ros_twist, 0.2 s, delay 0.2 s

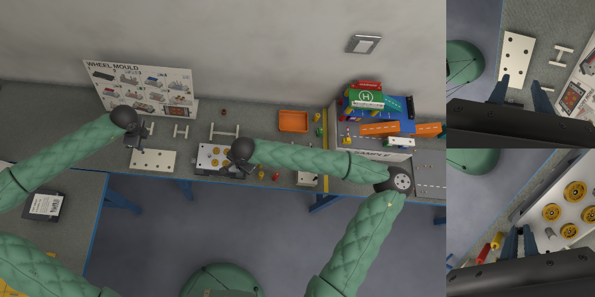R 628 -77 98, 0 0 -100, 64 77 0, 12. L 709 309 171, 0 -1 -100, 99 -10 0, 42. Base. Camera 280 -7 1248, 35 0 -94, 0 -100 0

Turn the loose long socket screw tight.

right_twist: {linear: {x: 0.000, y: 0.000, z: 0.000}, angular: {x: 0.00, y: -0.02, z: -0.64}}
right_gripper: {position: 0.000}
left_twist: {linear: {x: 0.000, y: 0.000, z: 0.000}, angular: {x: 0.00, y: 0.00, z: 0.00}}
left_gripper: {position: 0.042}
cmd_vel: {linear: {x: 0.000, y: 0.000}, angular: {z: 0.00}}
